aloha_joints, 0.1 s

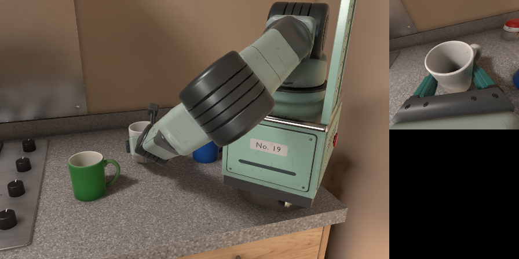R joints -93 94 -48 124 -24 8 -34, 369 38 963, 63 -65 -42, -72 -69 0, 78. Camera -165 748 1389, 43 -81 -40, -88 -47 1
[-1.631, 1.636, -0.830, 2.166, -0.415, 0.142, -0.585, 0.83]

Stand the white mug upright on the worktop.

[-1.628, 1.655, -0.818, 2.147, -0.408, 0.148, -0.575, 0.70]
